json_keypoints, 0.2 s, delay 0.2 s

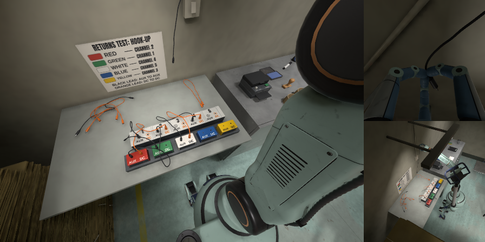R 643 12 1654, 99 4 9, 0 94 -34, 0, tips 0 -2 133, 11 7 132, -8 5 132. Base. Camera 39 189 1503, 51 -17 -85, -31 -95 0
{"arm": {"points": [523.6, 7.6, 1642.9, 643.1, 2.9, 1657.4, 643.0, 21.6, 1650.5], "thumb": [0.0, -1.7, 132.9], "index": [10.6, 7.1, 132.4], "middle": [-7.9, 5.0, 131.9]}, "base": [0.0, 0.0, 0.000]}

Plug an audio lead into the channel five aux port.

{"arm": {"points": [523.7, 7.5, 1642.6, 643.1, 2.8, 1657.0, 643.0, 21.6, 1650.2], "thumb": [0.0, 8.6, 124.5], "index": [-2.8, -1.8, 122.0], "middle": [3.3, -1.8, 121.7]}, "base": [-0.1, 0.1, 0.000]}
